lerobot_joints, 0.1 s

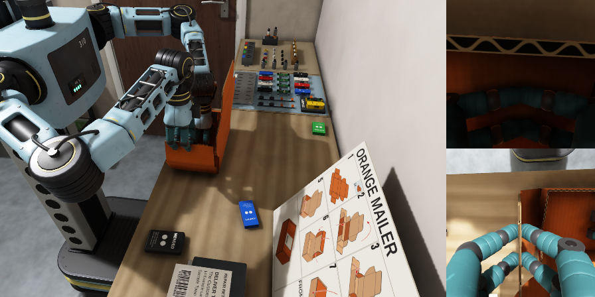R joints 80 37 -73 110 86 -107 -17, 423 -119 132, 0 -6 -100, 3 100 -6, 0, tips 19 -7 130, 19 6 131, -19 5 131, -19 -7 130. L joints 88 27 -106 98 87 -74 -17, 436 66 -9, -3 0 -100, -1 100 0, 0, tips 19 5 106, 19 -4 106, -19 -4 105, -19 5 105. Torso joints 646. Base. Camera 613 -686 634, -11 74 -66, 99 14 0
{"right_j1.pos": 80.4, "right_j2.pos": 36.6, "right_j3.pos": -72.6, "right_j4.pos": 110.1, "right_j5.pos": 85.8, "right_j6.pos": -106.7, "right_j7.pos": -16.8, "right_grip.pos": 0, "right_thumb_x.pos": 18.5, "right_thumb_y.pos": -7.2, "right_thumb_z.pos": 130.5, "right_index_x.pos": 18.6, "right_index_y.pos": 5.6, "right_index_z.pos": 130.6, "right_middle_x.pos": -18.6, "right_middle_y.pos": 5.3, "right_middle_z.pos": 131.1, "right_ring_x.pos": -18.6, "right_ring_y.pos": -7.4, "right_ring_z.pos": 130.3, "left_j1.pos": 88.4, "left_j2.pos": 26.9, "left_j3.pos": -106.0, "left_j4.pos": 98.5, "left_j5.pos": 87.4, "left_j6.pos": -74.0, "left_j7.pos": -17.3, "left_grip.pos": 0, "left_thumb_x.pos": 18.7, "left_thumb_y.pos": 4.6, "left_thumb_z.pos": 105.8, "left_index_x.pos": 18.6, "left_index_y.pos": -4.5, "left_index_z.pos": 105.8, "left_middle_x.pos": -18.6, "left_middle_y.pos": -4.1, "left_middle_z.pos": 105.0, "left_ring_x.pos": -18.6, "left_ring_y.pos": 4.9, "left_ring_z.pos": 104.9, "t1.pos": 645.7, "forward.pos": 0.0, "left.pos": 0.0, "turn_left.pos": 0.0}

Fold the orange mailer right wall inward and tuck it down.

{"right_j1.pos": 87.8, "right_j2.pos": 29.0, "right_j3.pos": -80.6, "right_j4.pos": 104.4, "right_j5.pos": 88.0, "right_j6.pos": -109.6, "right_j7.pos": -13.2, "right_grip.pos": 0, "right_thumb_x.pos": 18.5, "right_thumb_y.pos": 13.2, "right_thumb_z.pos": 118.7, "right_index_x.pos": 18.6, "right_index_y.pos": -22.5, "right_index_z.pos": 111.3, "right_middle_x.pos": -18.6, "right_middle_y.pos": -24.8, "right_middle_z.pos": 110.5, "right_ring_x.pos": -18.6, "right_ring_y.pos": 20.3, "right_ring_z.pos": 112.4, "left_j1.pos": 87.7, "left_j2.pos": 26.7, "left_j3.pos": -106.3, "left_j4.pos": 97.6, "left_j5.pos": 87.6, "left_j6.pos": -73.8, "left_j7.pos": -18.1, "left_grip.pos": 0, "left_thumb_x.pos": 18.7, "left_thumb_y.pos": -6.3, "left_thumb_z.pos": 97.6, "left_index_x.pos": 18.6, "left_index_y.pos": 13.3, "left_index_z.pos": 90.7, "left_middle_x.pos": -18.6, "left_middle_y.pos": 12.7, "left_middle_z.pos": 91.7, "left_ring_x.pos": -18.6, "left_ring_y.pos": -11.9, "left_ring_z.pos": 91.6, "t1.pos": 641.9, "forward.pos": 0.1, "left.pos": -0.1, "turn_left.pos": 0.0}
